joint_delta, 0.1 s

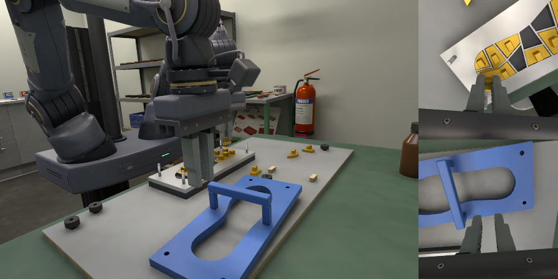R joints 0 44 6 67 -25 72 13, 590 -216 119, 1 0 -100, 0 -100 0, 17. L joints -24 30 -4 109 -23 50 -1, 412 92 87, 1 0 -100, -61 -79 -1, 9. Torso joints 432. Base. Camera 831 -477 266, -62 74 -25, 77 63 -6

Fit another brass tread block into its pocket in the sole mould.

L416533450494547482772491 B500500500
